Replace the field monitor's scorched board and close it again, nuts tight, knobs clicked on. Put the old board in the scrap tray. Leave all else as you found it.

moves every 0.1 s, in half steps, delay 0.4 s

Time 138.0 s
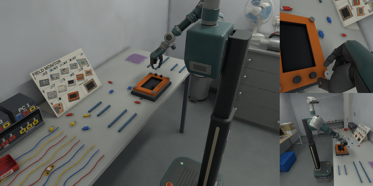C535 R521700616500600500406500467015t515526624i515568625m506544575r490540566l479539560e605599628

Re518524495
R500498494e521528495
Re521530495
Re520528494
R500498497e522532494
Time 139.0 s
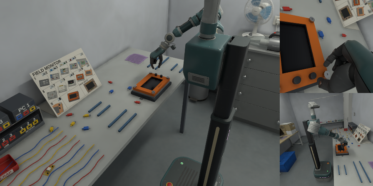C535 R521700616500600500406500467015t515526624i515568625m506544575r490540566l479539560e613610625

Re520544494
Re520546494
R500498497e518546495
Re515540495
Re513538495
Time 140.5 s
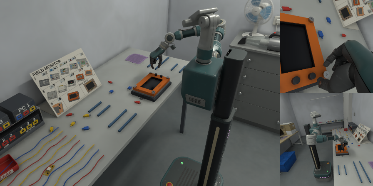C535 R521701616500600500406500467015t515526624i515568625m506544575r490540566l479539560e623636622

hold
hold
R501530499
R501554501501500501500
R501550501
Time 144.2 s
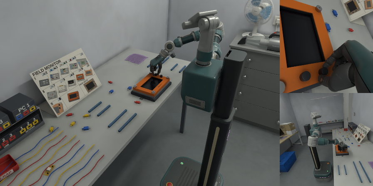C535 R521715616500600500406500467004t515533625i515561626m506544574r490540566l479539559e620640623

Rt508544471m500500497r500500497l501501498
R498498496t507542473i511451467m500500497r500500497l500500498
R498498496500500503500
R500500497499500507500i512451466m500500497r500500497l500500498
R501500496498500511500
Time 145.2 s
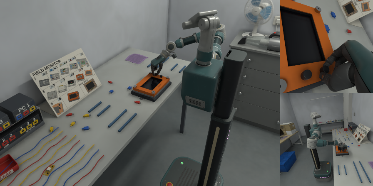C535 R522715617492600498406492467000t515538623i515563625m506544565r490541557l479541552e625646622

R503498497496500513500
R503498497498500511500t507541474r500502499
R501498499496500510500
hold
hold
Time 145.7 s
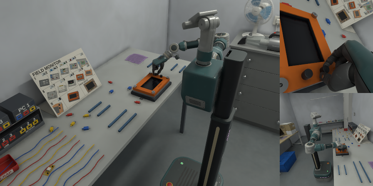C535 R523715617480598494408479467000t515539622i515563625m506545562r490542556l478542551e633659620

hold
R498498496504500493500t503523490i505471488
R496498496507500484500t500501500i500499500
R494498495508500480500t500499500i499501500
R494498495506500479500i499502499
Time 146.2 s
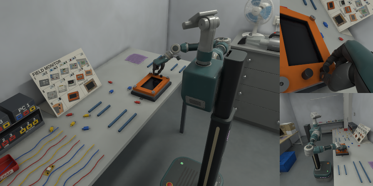C535 R523715617477597493408476468000t515539622i515563625m506545562r490543556l478542551e635664618

R494496495508500480500t501500499i500502499
R493496496506500481500i500501500
R496496496505500488500t500499499i500503500
Rt500499499i500501500
R503494497i500499500
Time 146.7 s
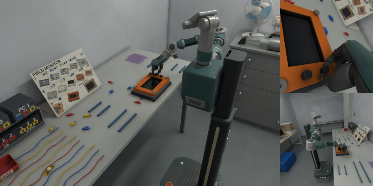C535 R522715616496600499406496466006t515535623i515566625m506545562r490543556l478542551e624644622

R503494497i500497500
R500494497i500498500
Rt500498501m500499502r500499502l500499501
Rt500498502i500497500m500498512r500497511l501497509
Rt500499502i500497501m500499512r500497510
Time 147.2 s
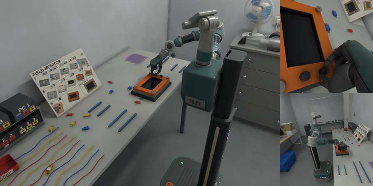C535 R522714616499600501406499467007t515533622i515566625m506545562r490543556l478542551e621639623

Rt500501501
Rt500504500i500496500
Rt500504500i501494500
Rt500501500i500497499
Rt500505499i501493498m500500499r500500499l500500499
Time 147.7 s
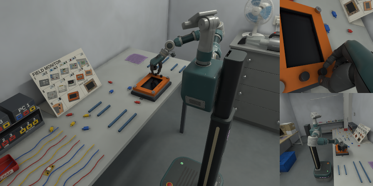C535 R521714616499600501406499466007t515531624i515563626m507543574r490540566l479539559e621639623

Rt501509497i502490496m500500497r500500497l500500498
Rt501511496i502488496l501500497
R503500497m500500497r500500497
R503496497m500500497r500500497l501501497
R503490497m500500497r500500497
R501486499m500500497r500500497l500500498
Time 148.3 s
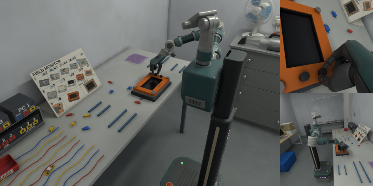C535 R521714616499600501406499466004t515533624i516561625m507544573r490540564l479539558e621639623

R500482497m500500497r500500497l500500498
R500486497
Rm500500497r500501498l500501498
hold
R500498497m500500497l500501499
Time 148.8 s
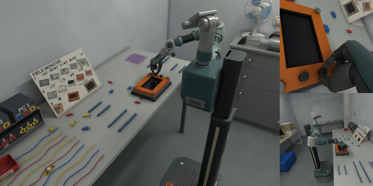C535 R521712616499600501406499466004t515533624i516561625m507544568r490540560l479540554e622639622

Rm500501498r499501499l500501499
R503490517
R505478551
R507476580m500500499r500502499
R509486596
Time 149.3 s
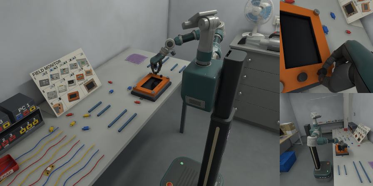C535 R522711616499600501406499466004t515533624i516560625m507544564r490541557l479541552e622639622

R509508596
R507532586
R506562561501500499500
R504588528
R502584504
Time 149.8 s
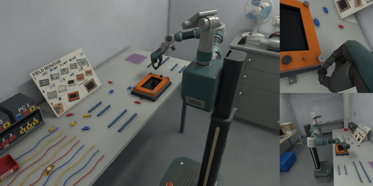C535 R523708637498600500406499466004t515533624i516560625m507545562r490543556l478541551e621641623

R500552497
R500524497
R501512496
R503508497
hold
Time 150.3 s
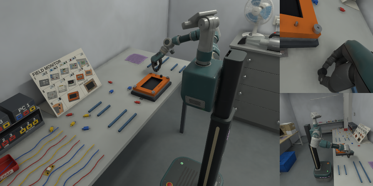C535 R523726645499600500406499466004t515533624i516560625m507545562r490543556l478541551e613644626

hold
hold
Rt501505499i501495499
Rt500501500i500499500
Rt500499500i500501500
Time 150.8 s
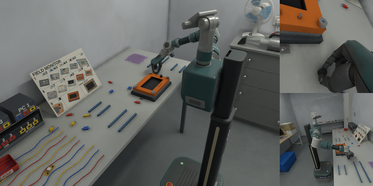C535 R523728645499600501406499466005t515533624i516561625m507545562r490543556l478541551e613645626

Rt500498500i500501500
Rt500498500i500502500
Rt500497500i499503500
Rt500495500i499505500m500499504r500498503l500500502
Rt500496500r500497504l500499503
Rm500499508r500500505l501498506
Rm499500505r500499503
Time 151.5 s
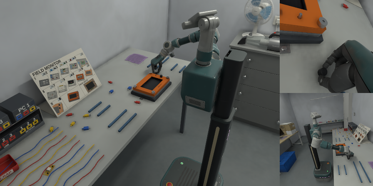C535 R523728645499600501406499466009t515530624i515564626m507545562r490543556l478541551e613645626

Rr500500502l500500503
R500498497m500500502r500500502l500500502
Rm500500502r500500502l500500502
Rm500500502r500500502
Rm500500502r500500502
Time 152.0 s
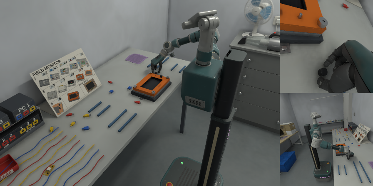C535 R523728645499600501406499466015t515526624i515568626m506544570r490541562l478540558e613645626

R501480496m500500502r500500502
R501448496m500500502
R503418491
R505404480
R508418456
R514450423
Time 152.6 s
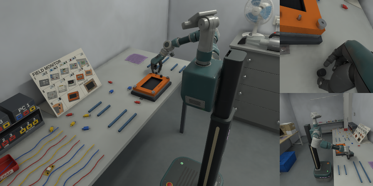C535 R523723645499600501406499466014t515526624i515568626m506543574r490541566l479539559e615644626

R522480400
R524494392
R522504397
R517512409
R512514434
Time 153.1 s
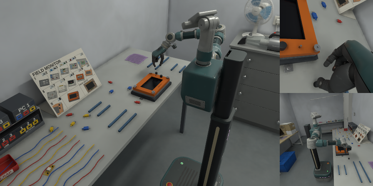C535 R528707628499600501406500466014t515526624i515568626m506543574r490541566l479539559e627647622

R507510460
R505504480
hold
hold
R500500497
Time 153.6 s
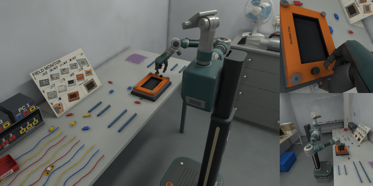C535 R531710611499600501406500466014t515526624i515568626m506543574r490541566l479539559e635666618

hold
R500504497
R500514497
R500518497
R499516499499500501500
R499514499
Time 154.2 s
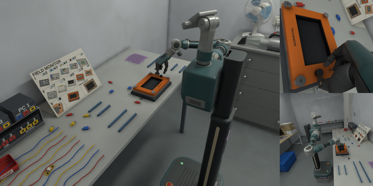C535 R532710611500600501406500466014t515526624i515568626m506543574r490541566l479539559e635667618

R500514497500500500500
R500510497
hold
hold
Rt500502500i500495499
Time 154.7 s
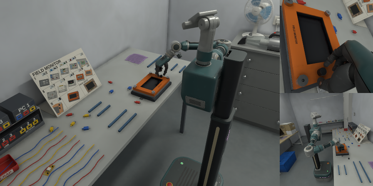C535 R531714611499600500406499466014t515526624i515568626m506543574r490541566l479539559e635667618

Rt500504500i500493499
hold
Rt500504500i500498500
Rt500503500i500501500
Rt500503500
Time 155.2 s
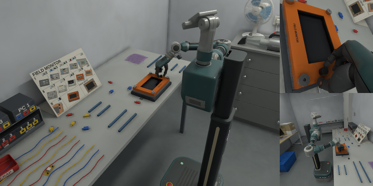C535 R531715611499600500406499466011t515528624i515564625m506543574r490541566l479539559e635667618

Rt500504500i500501500
Rt500504500
Rt500499500i500499500
Rt502518493i503481493m500500498r500500499l500500499
Rt505536482i507464482m500500497r500500497l500500497
Rt507546470i510455470m500500497l501500497
Ri510457471m500500497r500500497
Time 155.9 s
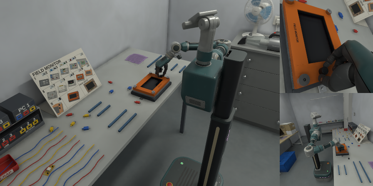C535 R531715611499600500406499466005t515533624i515564625m506543574r490541566l479539559e635667618

Rt509545471i510457471m500500497r500500497l501501498
Rt508543472i510455470m500500497l500501498
Rt508541474m500500497r500500497l500500498
Rm500500497l500500498
Rm500500497r500501497l500501498
R498500496497500506500
